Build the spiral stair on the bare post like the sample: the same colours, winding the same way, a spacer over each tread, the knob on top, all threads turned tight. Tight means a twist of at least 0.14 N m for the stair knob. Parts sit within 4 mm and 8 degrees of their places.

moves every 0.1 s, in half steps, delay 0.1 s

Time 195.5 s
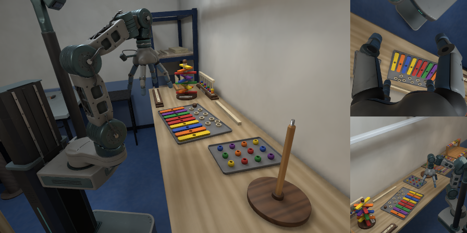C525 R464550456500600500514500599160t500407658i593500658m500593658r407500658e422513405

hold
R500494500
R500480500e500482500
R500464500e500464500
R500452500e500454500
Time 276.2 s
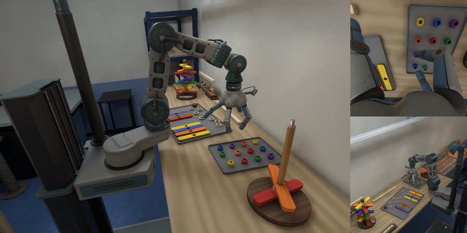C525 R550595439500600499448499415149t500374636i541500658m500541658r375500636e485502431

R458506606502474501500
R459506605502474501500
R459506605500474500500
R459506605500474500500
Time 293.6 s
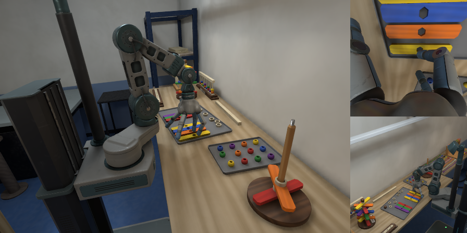C525 R506608449500598482589491455149t500374636i541500657m500541657r375500636e453501440

R500526504e515500520
R495516515e506500520
R492506527e496500522
R487502536i503500501e492502523
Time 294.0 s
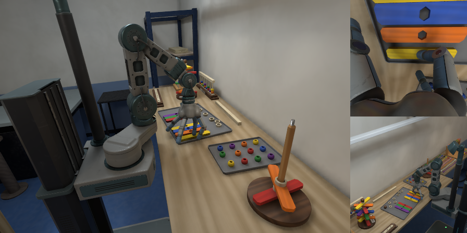C525 R506613450500598482589491455149t500374636i539500657m500541657r375500636e456500445

R488502539i507500502e492502523
R488502539i510500503e492502523
R486502538i512500503e492502521
R489502528i515500502e495502515
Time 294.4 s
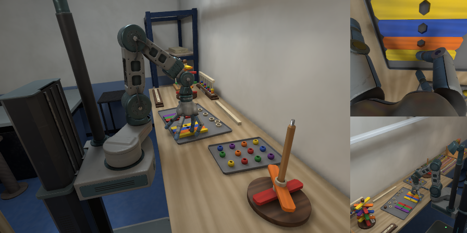C525 R504613457501598482588491454149t500374636i538500657m500541657r375500636e454501449

Ri517500502
R502502492i517500502
R508504477i516500502e502502501
R514504467e501502503
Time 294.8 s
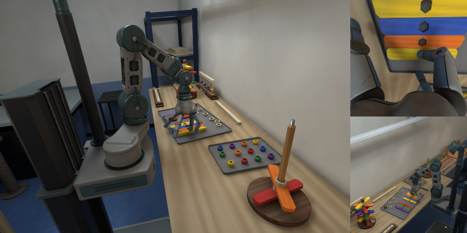C525 R503613459501598482589491454149t500374636i543500657m500541657r375500636e453501451

R512500466i501500501e500502500
R508490473i493500500e495500496
R504482486500500500500e487498494
R500476504506500501500i494500500
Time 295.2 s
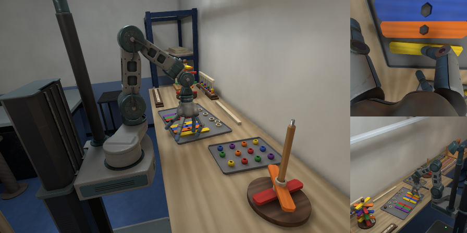C525 R505612454500598482589491455149t500374636i552500659m500541657r375500636e452501450

R495476520513500500500
R496482527520500500500
R495488529521500501500
R497498521517500501500
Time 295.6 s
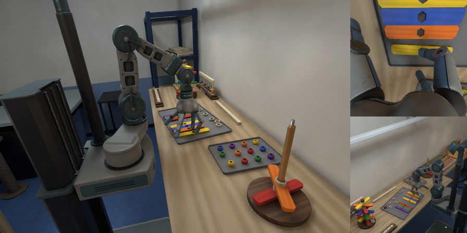C525 R504608457501600491589495455149t500374636i546500659m500541657r375500636e448501448

R499504511511500501500
R500504504
R501502503503500499500
hold
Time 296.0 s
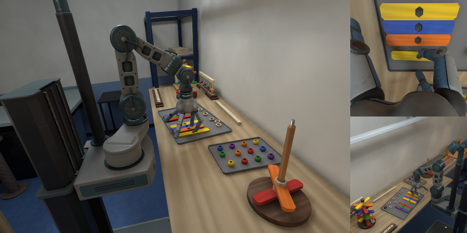C525 R504608460500600499589500454149t500374636i546500659m500541657r375500636e447500447

hold
hold
hold
hold
Ri496500499
hold
Ri496500498
Ri497500499
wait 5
R502500496496502500500
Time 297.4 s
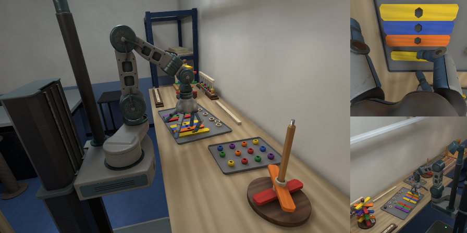C525 R504608460500600500589500454149t500374636i541500657m500541657r375500636e447500447

R504502491488504501500
R506504487482506500500
R509506486478508500500
R508510488480506500500
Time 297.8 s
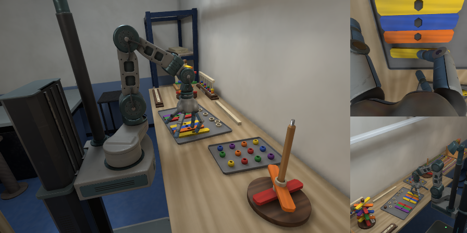C525 R505609458500600491587496452149t500374636i541500657m500541657r375500636e449501448

R506514492485504499500
R503518493
R502520492
R504514482
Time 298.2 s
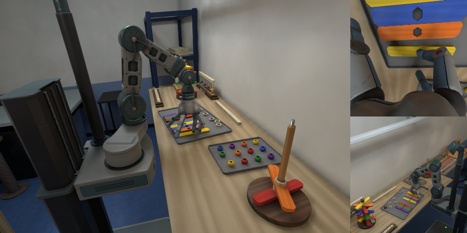C525 R506612456499598482586491450149t500374636i541500657m500541657r375500636e454501451

R507502477
R503486484
R500474500502500501500
R497474516509500500500
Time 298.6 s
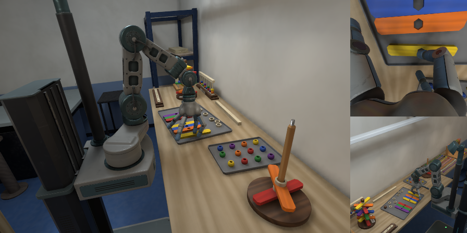C525 R507611453499598482586491450149t500374636i541500657m500541657r375500636e454501450

R497482525516500499500
R497488525521500499500
R497492525521500501500
R498498519517500501500
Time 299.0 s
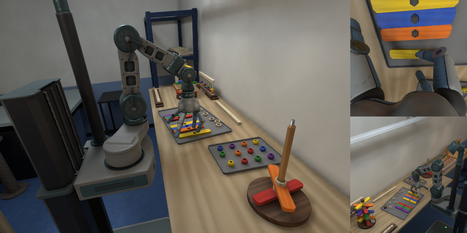C525 R506607458500600494586496449149t500374636i541500657m500541657r375500636e449501448

R499504511509500500500
R498506504504500500500
hold
hold
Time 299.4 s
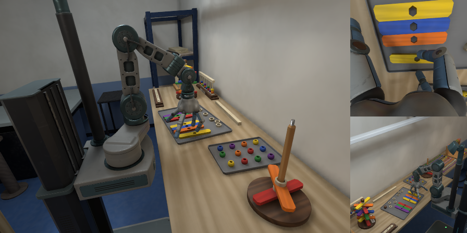C525 R506608460500600500586500449149t500374636i541500657m500541657r375500636e449501447

hold
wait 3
R502508501500502500500
R504518502
R504526502500502500500
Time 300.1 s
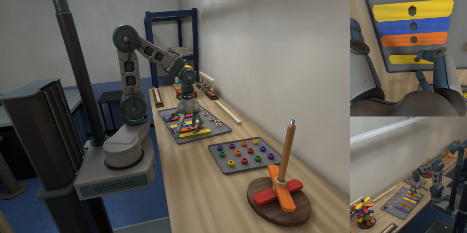C525 R506609460500600500586500449149t500374636i541500657m500541657r375500636e450501448

R502528501
R500524500
R500518500e508504511
hold
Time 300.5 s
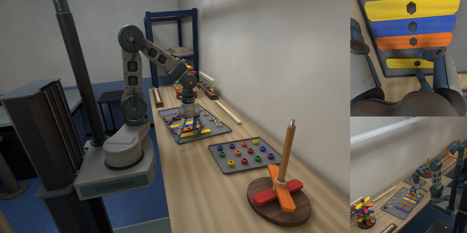C525 R506615461500600500585500448149t500374636i541500657m500541657r375500636e454501448

R498502499
hold
hold
hold
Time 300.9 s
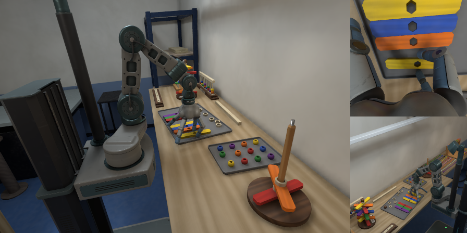C525 R506615461500600500585500448149t500374636i541500657m500541657r375500636e454501450

Ri496500501m500496501
hold
Ri496500501m500496501
Ri496500501m500496501
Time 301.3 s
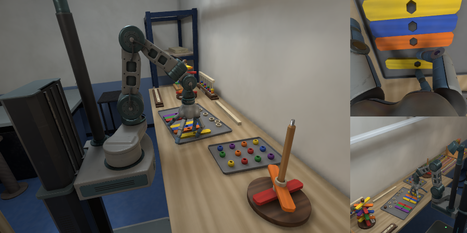C525 R506615461500600500585500448146t500374636i538500658m500538658r375500636e454501450

Ri496500501m500496501
Ri496500501m500496501
Ri496500501m500496501
Ri496500501m500496501
Ri496500501m500496501
Ri496500501m500496501
